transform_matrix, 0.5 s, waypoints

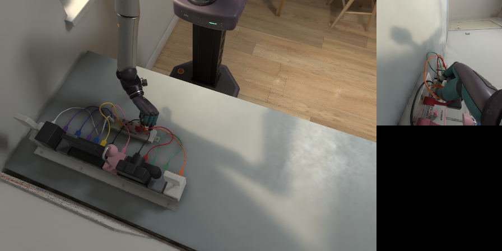R 634 -14 837, 75 10 -65, -1 99 14, 1, tips 14 35 124, 17 56 126, 7 46 62, -10 43 55, -22 42 51. Base. Camera 969 316 1797, -39 -17 -90, -37 93 -1
matrix: -0.659 -0.006 0.752 0.634 0.100 0.990 0.095 -0.014 -0.745 0.138 -0.653 0.837; gripper: 0.001; thumb: 0.014 0.035 0.124; index: 0.017 0.056 0.126; middle: 0.007 0.046 0.062; ring: -0.010 0.043 0.055; little: -0.022 0.042 0.051
base: 0.000 0.000 0.000

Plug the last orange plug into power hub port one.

matrix: -0.654 -0.007 0.757 0.634 0.105 0.989 0.101 -0.014 -0.749 0.145 -0.646 0.831; gripper: 0.000; thumb: 0.016 0.050 0.119; index: 0.019 0.040 0.120; middle: 0.007 0.045 0.063; ring: -0.010 0.044 0.055; little: -0.021 0.042 0.051
